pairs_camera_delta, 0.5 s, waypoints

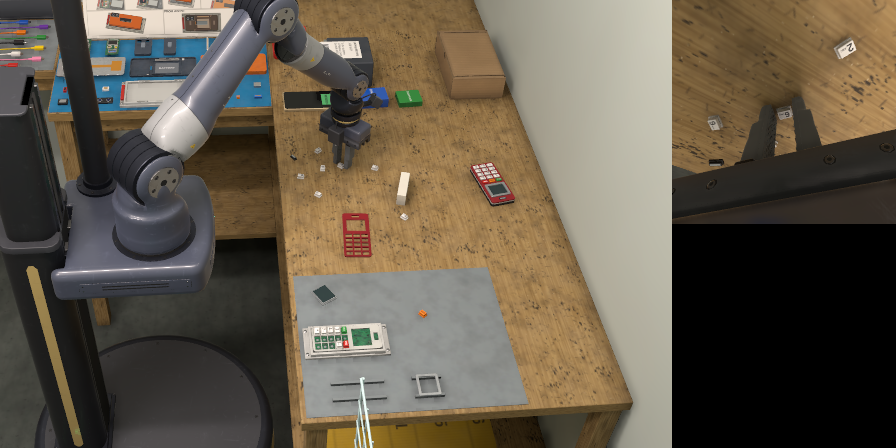R 16 -148 2157, -5 72 69, 80 44 -40, 20. Base. Camera 1410, 4 -72 -70

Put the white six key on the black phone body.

position x=+0 y=-1 z=-1 grip=-10 | base forward=+0 left=+0 turn_left=+0.0
